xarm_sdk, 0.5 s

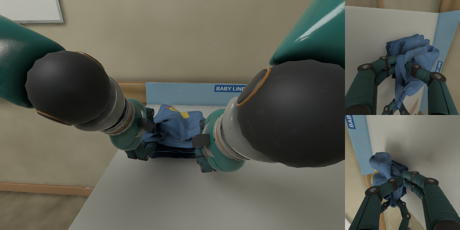R 477 -66 874, 75 8 -66, -65 -9 -75, 0, tips 0 -7 144, 12 6 145, -12 7 146. L 522 54 871, 70 -20 -68, 66 -18 73, 11, tips 0 12 140, 12 -16 143, -12 -15 143. Base. Head 0 24. Camera 201 0 1073, 91 0 -41, 0 -100 0
right.set_servo_cartesian([477.0, -66.1, 874.0, -131.2, -0.9, -83.2])
right.set_gripper_position(0)
right.move_thumb(0.0, -6.6, 143.6)
right.move_index(11.5, 5.7, 144.9)
right.move_middle(-11.5, 7.0, 145.8)
left.set_servo_cartesian([521.7, 54.5, 871.5, 133.2, 0.5, 74.5])
left.set_gripper_position(71)
left.move_thumb(0.0, 11.7, 140.2)
left.move_index(11.5, -16.5, 143.1)
left.move_middle(-11.5, -15.5, 143.2)
base.move(0.0, 0.0, 0.0)
head.move(0.1, 24.0)

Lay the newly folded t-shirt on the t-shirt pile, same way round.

right.move_thumb(0.0, 5.3, 137.6)
right.move_index(11.5, -2.2, 141.6)
right.move_middle(-11.5, -3.9, 140.7)
left.set_servo_cartesian([521.8, 54.5, 875.0, 133.2, 0.5, 74.5])
left.set_gripper_position(1)
left.move_thumb(0.0, 0.7, 138.9)
left.move_index(11.5, -4.5, 142.3)
left.move_middle(-11.5, -4.3, 141.4)
